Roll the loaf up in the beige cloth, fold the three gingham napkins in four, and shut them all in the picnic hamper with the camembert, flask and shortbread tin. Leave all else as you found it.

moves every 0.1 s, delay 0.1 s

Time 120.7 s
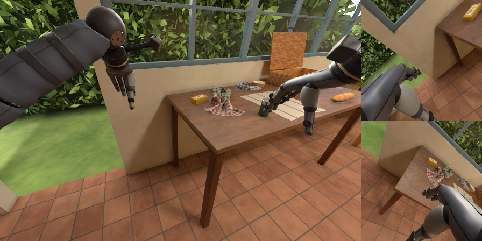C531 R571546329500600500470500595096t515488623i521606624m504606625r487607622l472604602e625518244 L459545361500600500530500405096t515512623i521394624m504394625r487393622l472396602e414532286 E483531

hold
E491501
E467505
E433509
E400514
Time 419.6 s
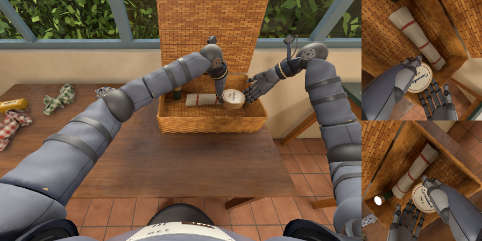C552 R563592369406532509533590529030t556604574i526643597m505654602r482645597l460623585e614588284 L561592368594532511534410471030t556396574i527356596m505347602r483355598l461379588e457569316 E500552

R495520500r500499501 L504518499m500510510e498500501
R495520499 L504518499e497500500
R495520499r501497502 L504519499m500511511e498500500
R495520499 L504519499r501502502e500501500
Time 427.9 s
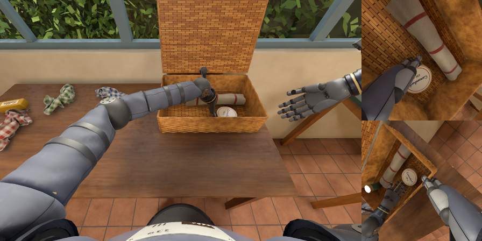C552 R585578334405529509531590530030t556604574i526643597m505654602r482645597l460623585e634580252 L558619369595529510531410471030t556396574i527356596m505347602r483358601l460379588e453576315 E500552

L513499499
L513500499
L513500500r499497496
L513500500
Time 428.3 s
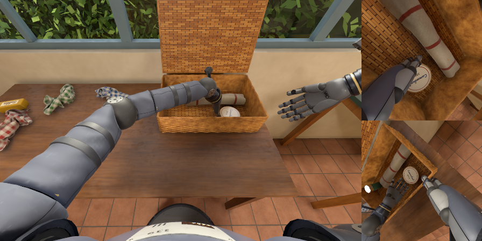C552 R585578334405529509531590530030t556604574i526643597m505654602r482645597l460623585e634580252 L563619369595529510531410470030t556396574i527356596m505347602r483357601l460379588e459575314 E500552

L513499500r499497495
L513500500r500497495
L514500500r500497495
L513500500r500497494
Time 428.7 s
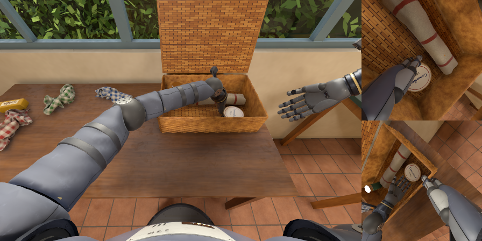C552 R585578334405529509531590530030t556604574i526643597m505654602r482645597l460623585e634580252 L570619369595530510531410470030t556396574i527356596m505347602r482356599l460379588e465575313 E500552

L513499499r500497494
L513499499m499500500r500496493
L511500500
L507500500r500498497
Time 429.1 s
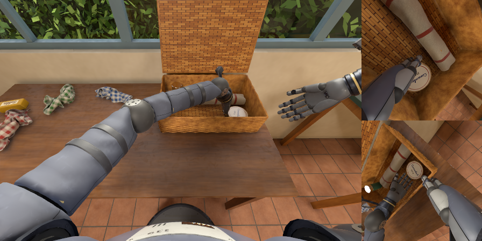C552 R585578334405529509531590530030t556604574i526643597m505654602r482645597l460623585e634580252 L575619369595530510531410470030t556396574i527356596m505346601r482355597l460379588e472574311 E500552

L504500500
hold
Lm500501501r500500499
hold
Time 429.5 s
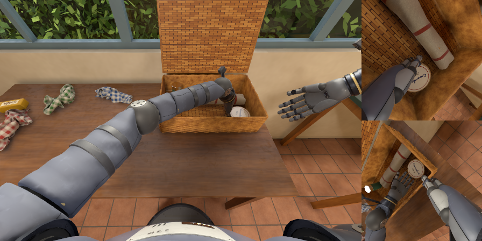C552 R585578334405529509531590530030t556604574i526643597m505654602r482645597l460623585e634580252 L577619369595530510531410470030t556396574i527356596m504346601r483355597l460379588e475574310 E500552

Lm500501501
Lr499499498
hold
R500500500500499499500 L499499500m500500499r499498497
R500500500500499498500 L498497500
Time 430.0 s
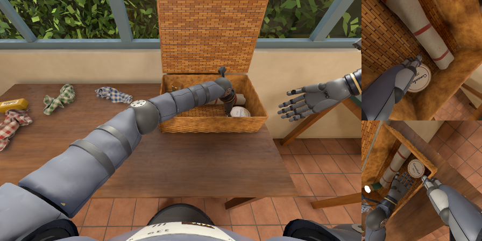C552 R585578334405529509531590530030t556604574i526643597m505654602r482645597l460623585e634580252 L577619369595530510531410470030t556396574i527356596m504347602r482357600l460379588e475574310 E500552

R500500499500497496500 L496493500r500498496
R500500499500494494500 L493490500m500499500r500496495
R500500499501492492500 L490486500r500496496e486491508
R499500499501492491500 L489484500
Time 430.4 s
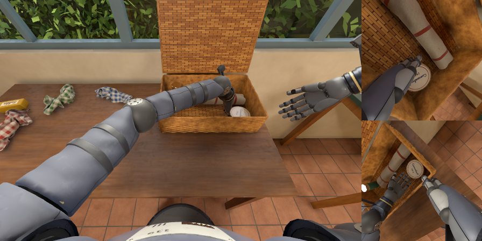C552 R585579333406535504534589531030t556604574i526643597m505654602r482645597l460623585e634578254 L576617369595529510531410470030t556396574i527356596m504347601r482357600l460379588e472573311 E500552

R499501499500492490500e502487508 L488480499r500498497
R499501499500492490500e503484506 L488475498r500501500
R500500498501492491500 L487471498r500502502
R499500498501492491500e500492508 L486470498
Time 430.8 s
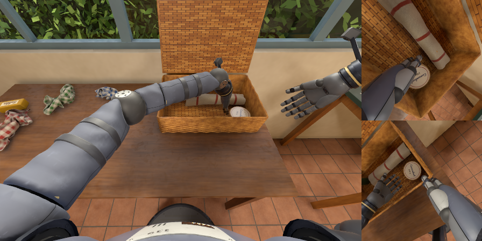C552 R586579333411546494541584536030t556604574i526643597m505654602r482645597l460623585e635573257 L571610368595529510531410471030t556396574i527356596m504346602r482354596l460379587e465568314 E500552

R499501499500492491500e500490508 L486469499r500500501e482482507
R499501499500492491500e500489508 L486469499l500500499e483475507
R499501499501492491500e500490507 L486469498e483476505
R499501499501492490500e500490507 L485471497r500499499e484482503
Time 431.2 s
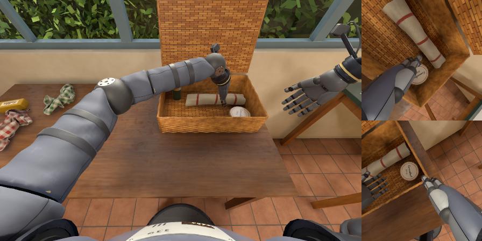C552 R586580332421559483548577543030t556604574i526643597m505654602r482645597l460623585e635569260 L565595368595529510531410470030t556396574i527356596m504346602r482355597l460379588e457560317 E500552

R499501499501492490500e499491508 L481474496500503502500r500499498l499497496
R498501499500492491500e499491508 L476479496500505505500
R498501498500492491500e499492507 L469487494499508508500
R499501498501491491500e499492506 L463493492499511510500r500499498
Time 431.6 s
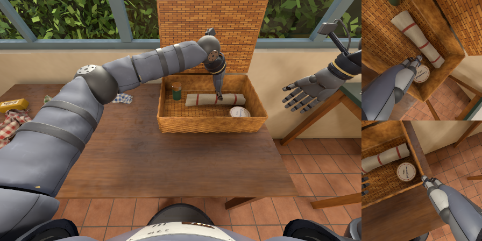C552 R586581331433570475553569549030t556604574i526643597m505654602r482645597l460623585e634565264 L557584366594533507533411469030t556396574i527356596m504346602r482356599l460380589e449553319 E500552

R499501498501491491500e499491506 L460496490500513512500
R498501498500492491500e498491508 L459497490500514513500
R498501499500492491500e498490508 L460498490500514513500
R499501499501492491500 L460498490500513513500r500497497
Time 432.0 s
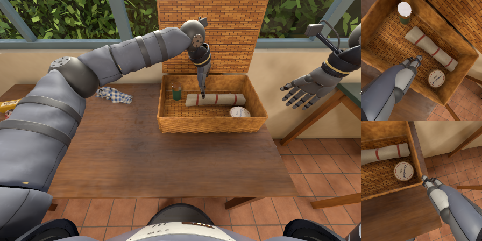C552 R586582330445577468555562556030t556604574i526643597m505654602r482645597l460623585e634562266 L542582362589546494541416464030t556396574i527356596m504346602r482357600l460380588e439549318 E500552

R499501498501492490500e499492505 L460498490500513513500
R498502498501492491500 L460497490499513513500r500497497
R498502498502492492500e500491502 L460498489499513513500r500498497
R497503498504492493500 L460498490500513513500
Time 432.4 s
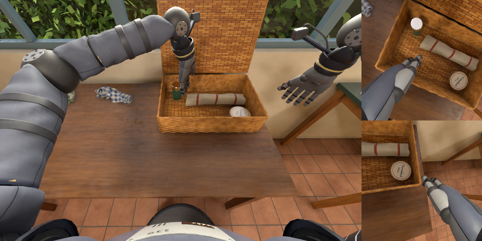C552 R586583329462585463555553564030t556604574i526643597m505654602r482645597l460623585e633558269 L522581357573563476549426455030t556396574i527356596m504346602r482355597l460379588e430544317 E500552

R496503498506492495500 L460498490500514513500e482488494
R495504499507492497500 L461497489500513513500r500499498e484486494
R495505499508491497500 L461497489500513513500r500499498
R495506499509491497500 L461499489501513512500
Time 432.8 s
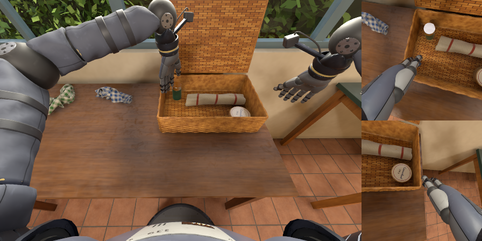C552 R585585329474590466551543575030t556604574i526643597m505654602r482645597l460623585e634557267 L504581352554576463553435445030t556396574i527356596m504346602r483356599l460379588e422539314 E500552

R495505499509492497500 L462501489504512511500
R494504499509492497500 L462504488507512509500l500498497
R494504498509491497500 L462506487510512507500
R494505498508491497500 L462507486511512505500
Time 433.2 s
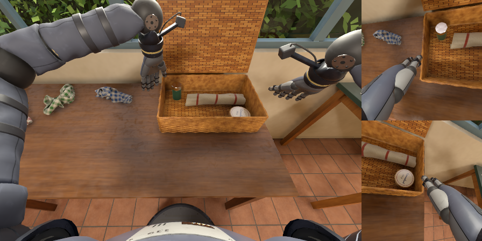C552 R583587329482595475542530586030t556604574i526643597m505654602r482645597l460623585e635557263 L487582347534585460551448432030t556396574i527356596m504346602r483358601l460379588e412537310 E500552

R494505498508492497500 L462507486512511505500e461501477
R495505499509492497500 L462508486513511505500e462500474
R495505499509492497500 L463509486513511505500
R495505498508492497500 L463508486513512505500
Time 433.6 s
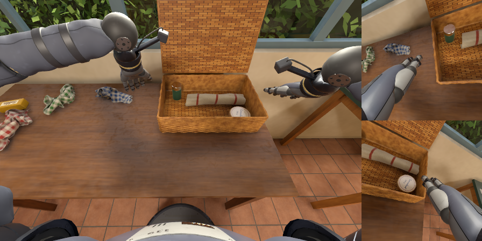C552 R581589329488598484533519592030t556604574i526643597m505654602r482645597l460623585e637557259 L472585342523593470543463418030t556396574i527356596m504346602r483358601l461380588e396538300 E500552

R495506498508491497500 L462508486513512505500
R495505499509491497500 L461509486512511505500
R495505499509492498500 L462509486512511505500
R495505498508492497500 L462509486513511505500
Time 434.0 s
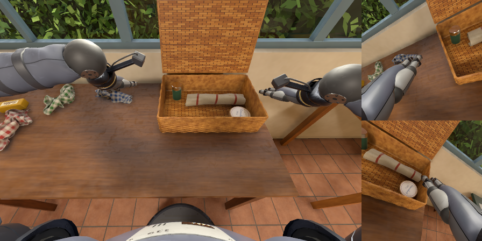C552 R579592329495600498520503598030t556604574i526643597m505654602r482645597l460623585e638556254 L453589336511599488527485405030t556396574i527356596m504346602r483358601l461380588e380542285 E500552

R495506498508492497500 L462509486513511505500
R495506498509492497500 L462509486512511504500
R496505498508492498500 L465508486512511504500
R497504499507493498500 L469507487511509504500
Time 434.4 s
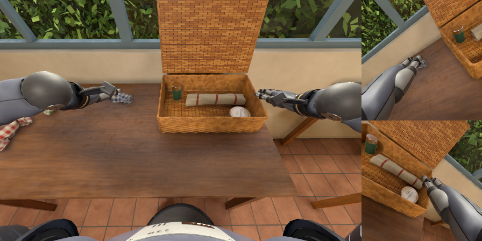C552 R577594328499600510507490599030t556604574i526643597m505654602r482645597l460623585e639555248 L436593331503600506511506401030t556396574i527356596m504346602r483358601l461380588e367548262 E500552

R498503500505495498500 L479505492507506503500
R499502500 L489503496503503501500
R500502501501499500500 L496502500
L499501501500500500500
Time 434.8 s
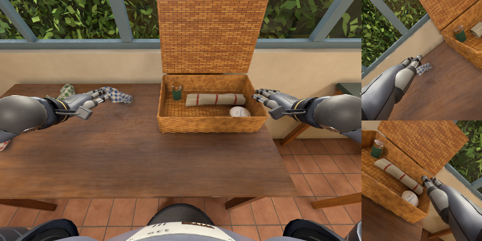C552 R576595329500599517499483599030t556604574i526643597m505654602r482645597l460623585e640554246 L427595327500599517501517402030t556396574i527356596m504346602r483358601l461380588e363552244 E500552

hold
hold
Lt503502501i500502502m500501500l500500499
L500500500t518519512i498510511m500507506r500499499
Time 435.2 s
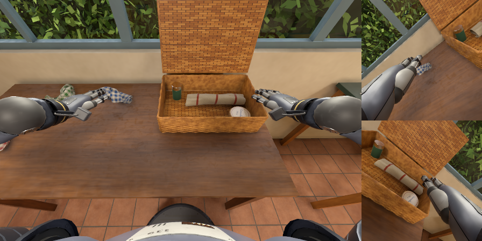C552 R576596328500598518499482598030t556604574i526643597m505654602r482645597l460623585e640554245 L426596327500598517500517402030t556396574i527356596m504346602r483358601l461380588e363552243 E500552

Lt521547530i496518517m500519515r501505505l501500500
Lt499575543i495527520m500532519r503520515l505504505
Lt456589538i496526516m500532515r504527517l507507507
Lt446570520i498518510m500527508r503526512l508510508
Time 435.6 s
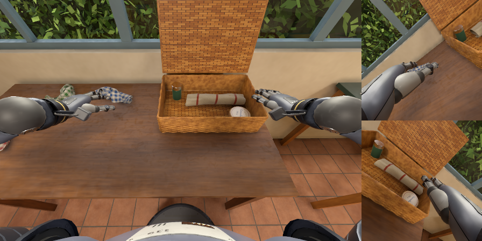C552 R576596328500598518499482598030t556604574i526643597m505654602r482645597l460623585e640554245 L426596327500598517501517402055t576441604i523375614m504367617r484367610l463383592e363552243 E500552

Lt459540504i499510505
Lt482518497
Lt490507498i500502501l502503502
Rl500501499 Ll502503502
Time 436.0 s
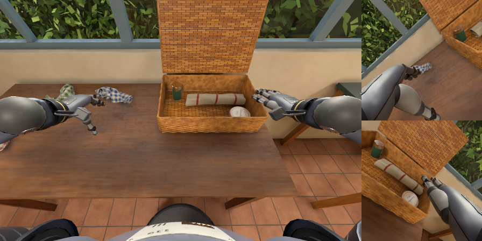C552 R576596328500598518499482598030t556604574i526643597m505654602r482645597l460623585e640554245 L426596327500599517501517401096t521510624i521393624m504393625r487392622l470393600e363552243 E500552

Rt504497502i500498503m500499501 Ll501503502
Rt520478513i498490511m500493507r501498503 Ll501503502
Rt520450532i496478520m499480516r502488511l502496505
Rt496423544i495470522m499465520r503481515l505492510 Ll500500501
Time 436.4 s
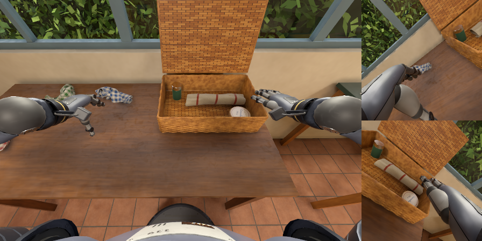C552 R576596328500598518499482598033t563598578i526640601m505651604r482644598l460624584e640554245 L426596327500599517501517401096t516513623i521394624m504394625r487393622l472396602e363552243 E500552

Rt451411537i497479514m499467514r504473518l509486514 Ll500499499
Rt446434519i498483508m500478507r503481511l509486512
Rt458464502m500487502r502484507
Rt482484497r501490503l503495504
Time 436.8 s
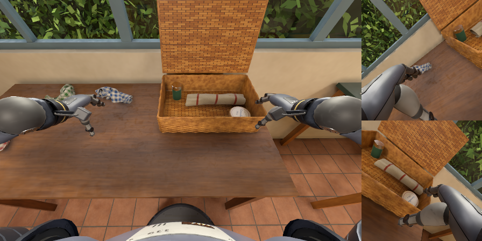C552 R576596328500598518499482598093t535503626i521610622m504613625r487617618l469610598e640554245 L426596327500599517501517401096t515513623i521394624m504394625r487393622l473398604e363552243 E500552

Rt492493498m500497500
Rl501499501
hold
B494500500
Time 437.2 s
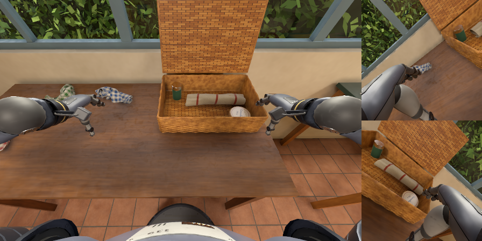C552 R576596328500598518499482598096t516488623i521606624m504606625r488607621l472605602e640554245 L426596327500599517501517401096t515513623i521394624m504394625r487393622l473399604e363552243 E500552

B481500500
B465500500
B453500500
B448500500
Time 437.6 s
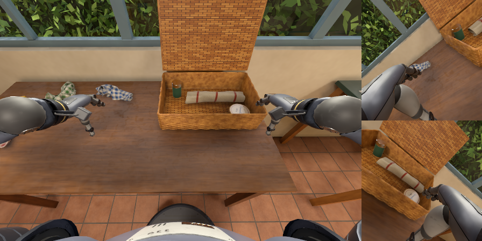C553 R576596328500599517499483599096t516488623i521606624m504606625r488607621l472605602e640554243 L426596327500599516501516401096t515513623i521394624m504394625r487393622l473399604e363551241 E500552

B449500500
B456500500
B469500501
B486500501
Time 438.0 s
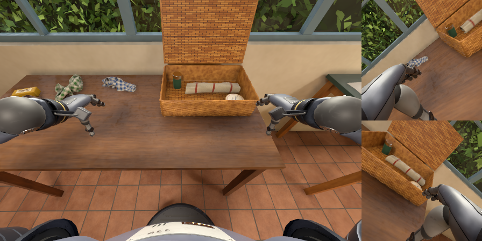C552 R576596329500598518499482598096t516488623i521606624m504606625r488607621l472604602e640554244 L426595327500598518501518402096t515513623i521394624m504394625r487393622l473399604e363552242 E500552

B497500503
B501500508
B501500516
B500500524
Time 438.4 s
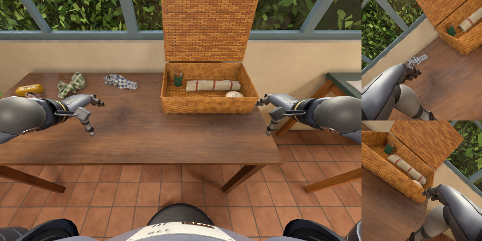C552 R576596328500598517499483598096t516488623i521606624m504606625r488607621l472604602e640554244 L426596327500599517501517401096t515513623i521394624m504394625r487393622l473399604e363552243 E500552

R499498498 L499499497 B500500530
B500500536
B500500542
B500500549
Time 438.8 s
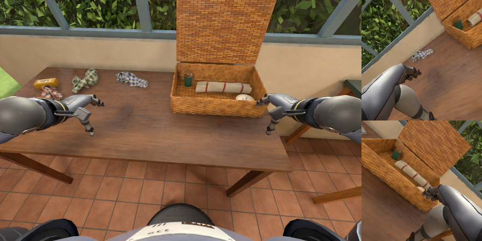C552 R576596329500598518499482598096t516488623i521606624m504606625r488607621l472604602e640554246 L426596327500598517501517402096t515513623i521394624m504394625r487393622l473399604e363552244 E500552

R499500500 L499500499 B500500554
B500500559
B500500564
B500500569
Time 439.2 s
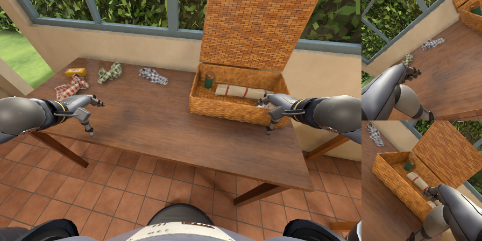C552 R576596329500598518499482598096t516488623i521606624m504606625r488607621l472604602e639554249 L426596327500599517501517401096t515513623i521394624m504394625r487393622l473399604e362552240 E500552

B500500572
B500500575
L499499499 B500500579
B500500582
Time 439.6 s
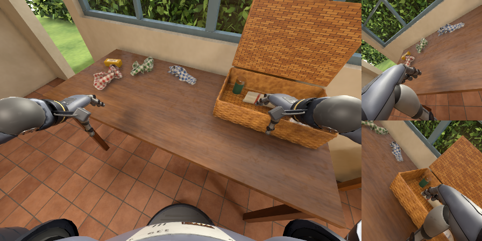C552 R576596329500598517499483598096t516488623i521606624m504606625r488607621l472604602e640554245 L426596327500599517501517401096t515513623i521394624m504394625r487393622l473399604e363552243 E500552

B500500583
R499500500 B500500584
B500500585
B500500586
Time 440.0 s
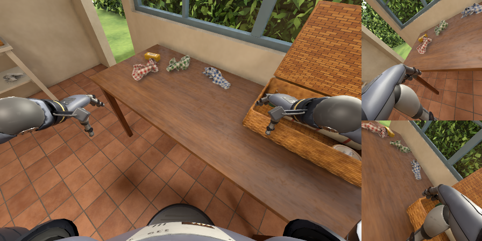C552 R576596329500598517499483598096t516488623i521606624m504606625r488607621l472604602e640554246 L426596327500599517501517401096t515513623i521394624m504394625r487393622l473399604e363552242 E500552

B500500586
B500500585
B500500583
B500500581
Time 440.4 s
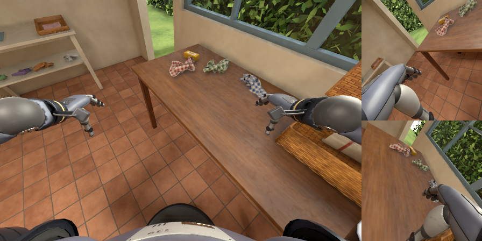C552 R575596329500598517499483598096t516488623i521606624m504606625r488607621l472604602e640554246 L426596327500599517501517401096t515513623i521394624m504394625r487393622l473399604e363552242 E500552

B500500578
B500500575
B500500571
B500500567
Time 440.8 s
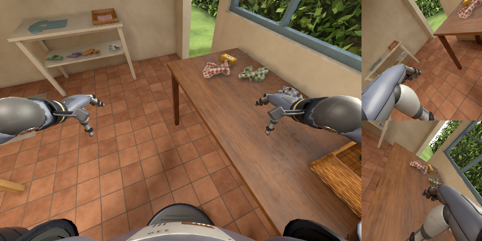C552 R575596329500598517499483598096t516488623i521606624m504606625r488607621l472604602e640554246 L426596327500599517501517402096t515513623i521394624m504394625r487393622l473399604e363552242 E500552

B500500563
R501500499 B500500558
L501500500 B500500552
B500500546
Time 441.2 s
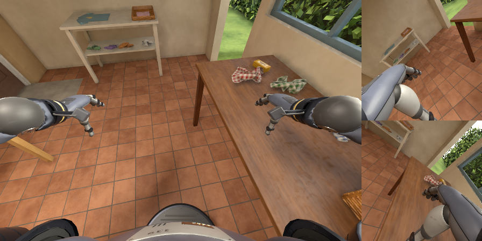C552 R576596329500598517499483598096t516488623i521606624m504606625r488607621l472604602e640554246 L426596327500598517501517402096t515513623i521394624m504394625r487393622l473399604e363552242 E500552

B500500540
R501500500 B500500534
B500500528
B500500521
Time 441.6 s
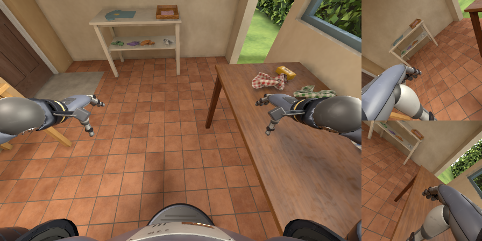C552 R576596329500598517499483598096t516488623i521606624m504606625r488607621l472604602e640554247 L426596327500598517501517402096t515513623i521394624m504394625r487393622l473399604e363552241 E500552

L501500501 B500500514
R501500499 B500500507
B503500502
B512500500
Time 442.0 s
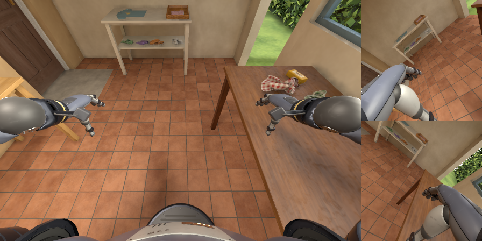C552 R576596329500598517499483598096t516488623i521606624m504606625r488607621l472604602e640554245 L426596327500598517501517402096t515513623i521394624m504394625r487393622l473399604e363552243 E500552

R500500501 B524500499
B535500499
B545500500
B554500500
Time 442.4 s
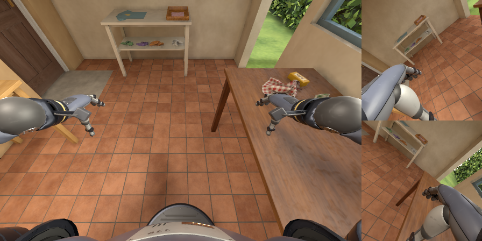C552 R576595329500598518499482598096t516488623i521606624m504606625r488607621l472604602e640554248 L426595328500598518501518402096t515513623i521394624m504394625r487393622l473399604e363552247 E500552

B560500500
B564500500
B566500500
B565500500
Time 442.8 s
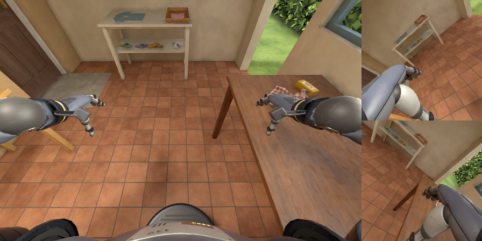C552 R576596329500598518499482598096t516488623i521606624m504606625r488607621l472604602e640554249 L426596327500598517501517402096t515513623i521394624m504394625r487393622l473399604e363552247 E500552

B562500500
B557500500
B550500500
B541500500
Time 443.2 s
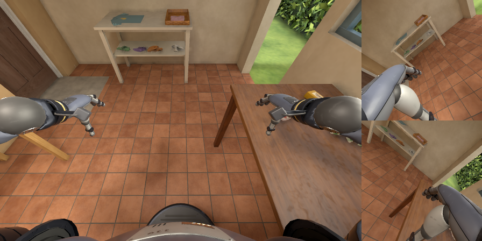C552 R576596328500598517499483598096t516488623i521606624m504606625r488607621l472604602e640554244 L426596327500599517501517401096t515513623i521394624m504394625r487393622l473399604e363552243 E500552

B531500500
B519500500
hold
B502500496
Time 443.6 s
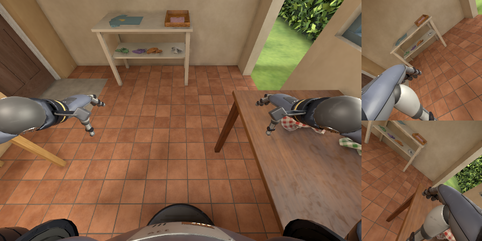C552 R576596328500599517499483599096t516488623i521606624m504606625r488607621l472604602e640554244 L426596327500599517501517401096t515513623i521394624m504394625r487393622l473399604e363551242 E500552

B501500490
B503500482
B504500475
R501501501 L501501502 B505500469
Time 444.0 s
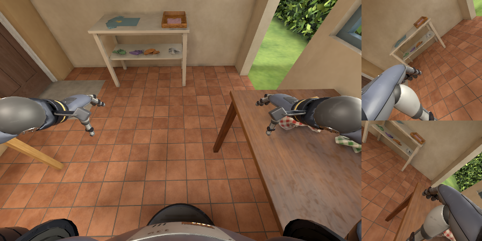C552 R576596329500598518499482598096t516488623i521606624m504606625r488607621l472604602e640554245 L426596327500598517501517402096t515513623i521394624m504394625r487393622l473399604e363552245 E500552

B506500463
L501499499 B508499456
R501500500 B509499450
B510499445
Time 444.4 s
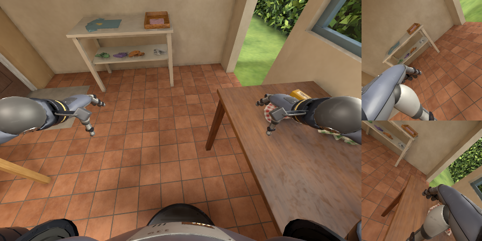C552 R576596328500598518499482598096t516488623i521606624m504606625r488607621l472604602e640554245 L426596327500598517501517402096t515513623i521394624m504394625r487393622l473399604e363552244 E500552

L501500501 B511499441
R501500499 B511499435
B512499431
B513499427
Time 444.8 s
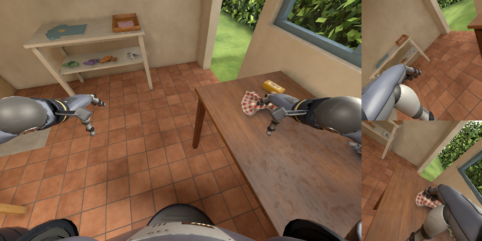C552 R576596328500598517499483598096t516488623i521606624m504606625r488607621l472604602e641553241 L427596327500599517501517401096t515513623i521394624m504394625r487393622l473399604e364552248 E500552

B514499424
B514499421
B514499418
B514498416
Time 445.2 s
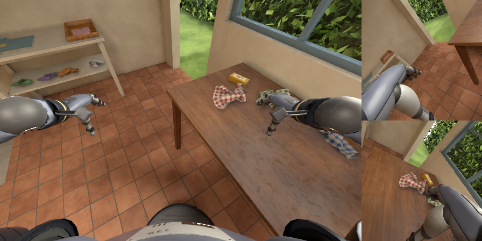C552 R576596328500598517499483598096t516488623i521606624m504606625r488607621l472604602e640553244 L427596327500599517501517401096t515513623i521394624m504394625r487393622l473399604e363552244 E500552

R501499499500501500500 B515498415
L501500500 B515498416
B515498417
B515498417
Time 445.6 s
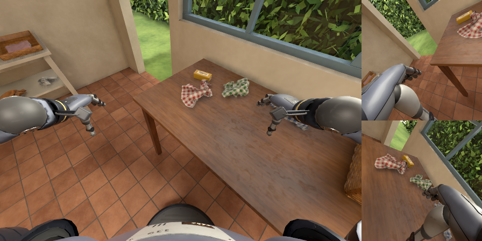C552 R577596328500598517500483598096t516488623i521606624m504606625r488607621l472604602e640553244 L427596327500599517501517401096t515513623i521394624m504394625r487393622l473399604e363552244 E500552

B514498417
B514498419
B514498421
B513498424
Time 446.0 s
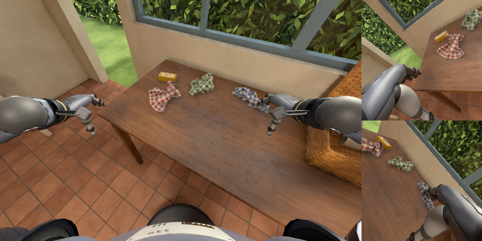C552 R576596328500598517500483598096t516488623i521606624m504606625r488607621l472604602e640553244 L427596327500599517501517401096t515513623i521394624m504394625r487393622l473399604e363552244 E500552

B512498427
B512498431
B512498436
R499500500 B510499441
